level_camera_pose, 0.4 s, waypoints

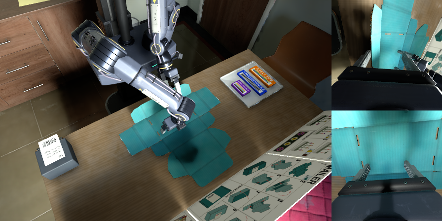R 49 831 441, -14 97 20, 82 0 57, 100. L 53 769 593, 30 85 -43, 49 -53 -69, 91. Base. Camera 847, 2 85 53, 100 -2 0
R512708360486597520582500557100 L513692398530585457549447431091 B500500500

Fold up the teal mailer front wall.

R511712361485597521582500558100 L525689392525590464552456427090
